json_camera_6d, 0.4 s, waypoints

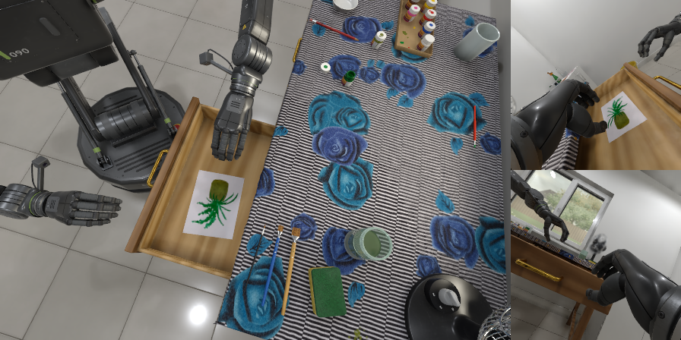R -357 85 619, 82 17 54, 57 -11 -82, 32, tips 15 23 125, 21 70 125, 4 70 125, -12 71 122, -28 73 109. L -81 -57 616, -19 69 70, 22 -66 72, 42, tips 15 -18 125, 21 -75 125, 4 -75 125, -12 -76 122, -28 -77 109. Camera 1340, 7 -31 -95
{"right": {"position": [-0.357, 0.085, 0.619], "rotation": [0.084, -0.979, 0.186, 0.566, -0.107, -0.818], "gripper": 0.032, "thumb": [0.015, 0.023, 0.125], "index": [0.021, 0.070, 0.125], "middle": [0.004, 0.070, 0.125], "ring": [-0.012, 0.071, 0.122], "little": [-0.028, 0.073, 0.109]}, "left": {"position": [-0.081, -0.057, 0.616], "rotation": [-0.958, -0.285, 0.025, 0.216, -0.665, 0.715], "gripper": 0.042, "thumb": [0.015, -0.018, 0.125], "index": [0.021, -0.075, 0.125], "middle": [0.004, -0.075, 0.125], "ring": [-0.012, -0.076, 0.122], "little": [-0.028, -0.077, 0.109]}}

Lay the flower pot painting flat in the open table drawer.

{"right": {"position": [-0.356, 0.086, 0.619], "rotation": [0.084, -0.979, 0.185, 0.567, -0.105, -0.817], "gripper": 0.032, "thumb": [0.015, 0.023, 0.125], "index": [0.021, 0.070, 0.125], "middle": [0.004, 0.071, 0.125], "ring": [-0.012, 0.071, 0.122], "little": [-0.028, 0.073, 0.109]}, "left": {"position": [-0.072, -0.094, 0.550], "rotation": [-0.958, -0.286, 0.024, 0.217, -0.666, 0.714], "gripper": 0.042, "thumb": [0.015, -0.018, 0.125], "index": [0.021, -0.075, 0.125], "middle": [0.004, -0.075, 0.126], "ring": [-0.012, -0.076, 0.122], "little": [-0.028, -0.077, 0.109]}}
